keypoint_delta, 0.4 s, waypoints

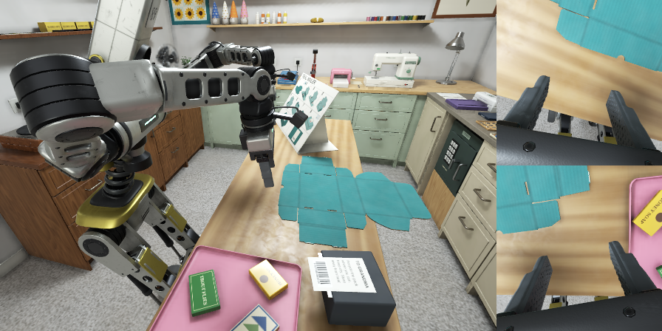R 43 307 490, 19 98 6, -11 9 -99, 64. L 81 307 846, 17 98 -12, -12 -10 -99, 64. Base. Camera 514, -1 51 86, 100 2 0

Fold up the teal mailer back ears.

R582558530524496492518495493 L591558490517496500523494499 B500500500
